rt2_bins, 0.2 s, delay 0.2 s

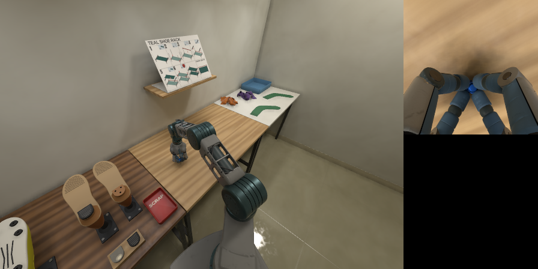R 692 12 22, 0 0 -100, 77 64 0, 12, tips 0 -16 156, 17 0 157, 0 15 156, -15 0 156. Base. Camera 19 130 793, 71 -30 -64, -39 -92 0

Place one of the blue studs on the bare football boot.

0 128 128 128 128 128 128 255 128 128 128 127 128 128 128 128 128 128 128 128 128 128 128
